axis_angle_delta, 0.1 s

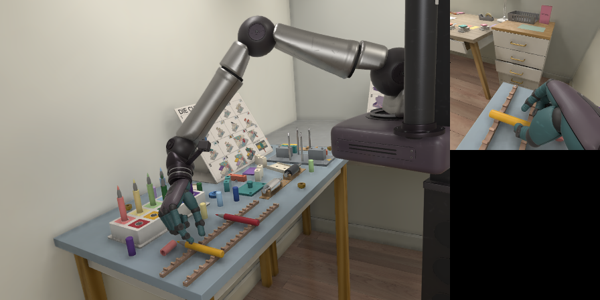R 272 502 49, -52 -12 -85, -29 96 5, 12, tips 15 28 124, 15 66 125, 6 43 74, -10 40 66, -21 39 60. Base. Camera -356 853 420, 78 -58 -25, -61 -78 -11

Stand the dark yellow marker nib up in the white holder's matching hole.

position: 0.1 0.0 0.0; rotation: 0.19 0.92 0.33 0.2; gripper: 1.2; thumb: 0.0 0.0 0.0; index: 0.0 0.0 0.0; middle: 0.0 0.1 0.0; ring: 0.0 0.0 0.0; little: 0.1 0.0 0.0
